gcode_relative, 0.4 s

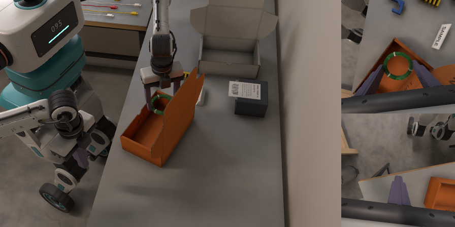R 440 -297 142, -1 0 -100, 0 100 0, 0. L 509 44 95, -1 0 -100, 69 72 0, 84. Base. Camera 914 -643 1040, -30 55 -78, 88 48 0

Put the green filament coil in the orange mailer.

T2 G91 G1 X3.9 Y-9.3 Z-66.6 A0.1 B0.2 C-0.9 S73.9
